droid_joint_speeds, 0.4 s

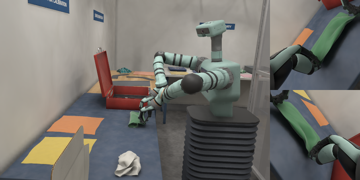R joints 103 35 -108 114 -161 74 -90, 463 -1 33, 6 2 -100, 97 22 7, 0, tips 13 37 102, 18 47 104, 4 45 104. L joints 79 73 -92 129 49 -67 105, 460 193 34, 6 -1 -100, -98 18 -6, 0, tips 14 -36 103, 18 -47 104, 3 -46 104. Torso joints 247. Base. Camera 457 1514 528, 5 -97 -23, -100 -6 4

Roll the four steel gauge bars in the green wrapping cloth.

[-0.04, -0.07, -0.09, -0.04, -0.11, -0.04, 0.10, 1.00, 0.000, 0.000, 0.000, 0.000, 0.000, 0.000, 0.000, 0.000, 0.000, -0.10, -0.04, -0.01, -0.05, -0.15, 0.05, 0.02, 1.00, 0.000, 0.000, 0.000, 0.000, 0.000, 0.000, 0.000, 0.000, 0.000, 0.005, 0.000, 0.000, 0.000]
